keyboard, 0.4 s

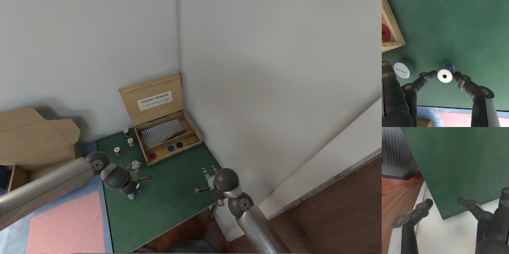R 107 722 251, -3 98 20, -25 -20 95, 50, tips 0 -35 145, 23 103 129, 0 33 146, -23 102 129. L -258 748 281, -2 97 24, 13 24 -96, 31, tips 0 25 145, 23 -102 130, 0 -24 147, -23 -103 129. Base. Head 0 49. Camera 791, 0 76 65, 100 0 0

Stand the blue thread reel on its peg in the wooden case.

R> x1 L> f9 x21 thumb 0 -16 -3 index 0 2 1 middle 0 22 -8 ring 0 2 2
